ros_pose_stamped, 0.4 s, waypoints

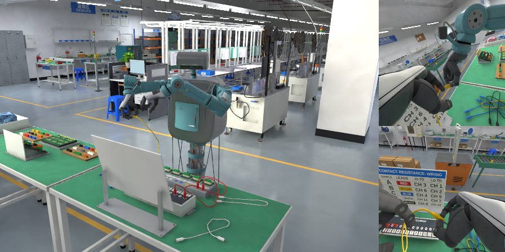R 630 9 407, -10 58 -81, 91 -26 -31, 0, tips 18 35 106, 19 56 108, 7 44 63. L 592 71 457, 0 -41 -91, -80 54 -25, 15, tips 15 -26 125, 15 -68 125, 6 -43 74. Base. Camera 1744 1151 832, -79 -55 -28, -57 82 1
right_pose: {position: {x: 0.6302, y: 0.0091, z: 0.4066}, orientation: {x: -0.785, y: -0.536, z: -0.128, w: 0.283}}
right_gripper: {position: 0.0000}
right_thumb: {thumb_x: 0.0183, thumb_y: 0.0351, thumb_z: 0.1063}
right_index: {index_x: 0.0189, index_y: 0.0558, index_z: 0.1077}
right_middle: {middle_x: 0.0066, middle_y: 0.0445, middle_z: 0.0630}
left_pose: {position: {x: 0.5915, y: 0.0712, z: 0.4569}, orientation: {x: 0.439, y: -0.874, z: 0.189, w: 0.093}}
left_gripper: {position: 0.0145}
left_thumb: {thumb_x: 0.0150, thumb_y: -0.0262, thumb_z: 0.1245}
left_index: {index_x: 0.0152, index_y: -0.0680, index_z: 0.1253}
left_middle: {middle_x: 0.0063, middle_y: -0.0434, middle_z: 0.0738}
base: {forward: 0.0000, left: 0.0000, turn_left: 0.000}

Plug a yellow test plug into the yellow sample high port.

right_pose: {position: {x: 0.6300, y: 0.0090, z: 0.4078}, orientation: {x: -0.785, y: -0.536, z: -0.129, w: 0.283}}
right_thumb: {thumb_x: 0.0183, thumb_y: 0.0502, thumb_z: 0.0983}
right_index: {index_x: 0.0228, index_y: 0.0379, index_z: 0.0927}
right_middle: {middle_x: 0.0066, middle_y: 0.0446, middle_z: 0.0629}
left_pose: {position: {x: 0.6370, y: 0.0471, z: 0.4662}, orientation: {x: 0.430, y: -0.857, z: 0.242, w: 0.150}}
left_gripper: {position: 0.0147}
left_thumb: {thumb_x: 0.0143, thumb_y: -0.0269, thumb_z: 0.1238}
left_index: {index_x: 0.0149, index_y: -0.0679, index_z: 0.1252}
left_middle: {middle_x: 0.0063, middle_y: -0.0436, middle_z: 0.0733}
base: {forward: 0.0001, left: -0.0003, turn_left: 0.000}
